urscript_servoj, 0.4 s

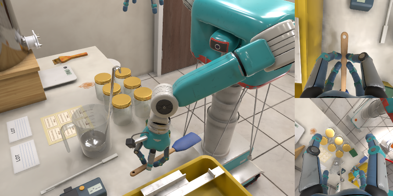R joints 138 45 -96 77 135 -97 -32, 437 -92 397, 0 0 -100, 0 100 0, 126, tips 0 -73 123, 72 0 123, 0 72 123, -72 0 123. L joints 106 45 -123 69 -63 50 -3, 630 277 61, 22 3 -98, 78 -61 16, 18, tips 0 15 121, 16 0 121, 0 -16 121, -17 0 122. Torso joints 324. Camera 861 669 633, -40 -70 -59, -87 50 -1
servoj([2.4040, 0.7791, -1.6737, 1.3418, 2.3575, -1.7001, -0.5550]) # right
rq_move(0) # right
set_thumb([0.000, -0.073, 0.123]) # right
set_index([0.072, 0.000, 0.123]) # right
set_middle([0.000, 0.072, 0.123]) # right
set_ring([-0.072, 0.000, 0.123]) # right
servoj([1.8586, 0.7865, -2.1504, 1.2088, -1.0955, 0.8680, -0.0542]) # left
rq_move(218) # left
set_thumb([0.000, 0.015, 0.121]) # left
set_index([0.016, 0.000, 0.121]) # left
set_middle([0.000, -0.016, 0.121]) # left
set_ring([-0.017, 0.000, 0.122]) # left
set_torso([0.324])

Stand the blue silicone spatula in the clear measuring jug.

servoj([2.4037, 0.7783, -1.6738, 1.3412, 2.3573, -1.6999, -0.5550]) # right
servoj([1.9701, 0.8284, -2.1542, 1.2220, -1.0292, 0.9655, -0.0979]) # left
rq_move(248) # left
set_thumb([0.000, 0.004, 0.115]) # left
set_index([-0.003, 0.000, 0.110]) # left
set_middle([0.000, 0.004, 0.110]) # left
set_ring([0.004, 0.000, 0.110]) # left
